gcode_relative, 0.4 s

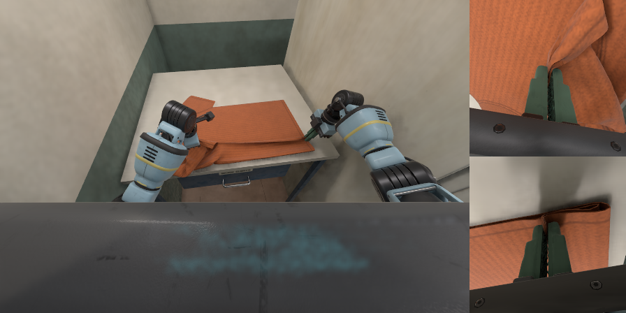R 581 -328 177, 7 28 -96, -99 -13 -11, 4. L 519 161 228, 39 5 -92, -88 -29 -38, 3. Base. Head 0 54. Camera 93 0 715, 58 0 -81, 0 -100 0

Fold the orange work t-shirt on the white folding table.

T1 G91 G1 X-2.4 Y2.0 Z-0.1 A0.0 B0.1 C0.4 S1.5
T2 G91 G1 X-5.8 Y1.4 Z0.2 A-0.1 B-0.1 C0.4 S1.9
M100 (base) 6.0 1.8 -0.5
